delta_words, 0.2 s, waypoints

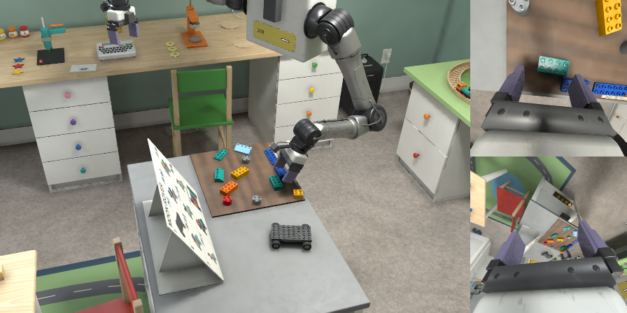R -396 769 1778, 3 99 -11, 52 8 85, 94. L 189 1132 1450, -41 91 -11, -26 0 96, 78. Base. Camera 1206, 1 59 81, 100 -1 0

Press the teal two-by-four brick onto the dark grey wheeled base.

L left 25 down 18 away 1 B500500500
